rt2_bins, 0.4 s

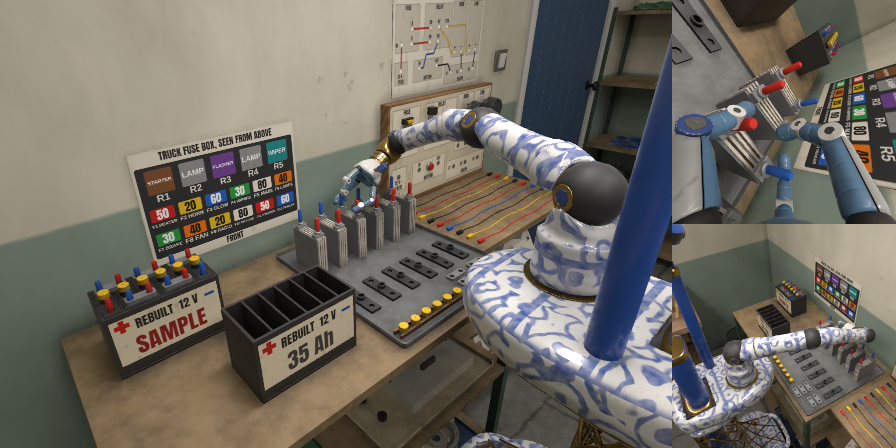R 675 45 188, -1 87 -49, 86 25 44, 51, tips 0 -45 146, -1 -1 134, -47 28 145. Base. Camera -193 747 666, 71 -55 -45, -63 -78 -4

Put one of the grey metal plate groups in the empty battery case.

0 128 127 140 127 127 128 190 128 128 128 128 128 129 128 128 128 128 128 128
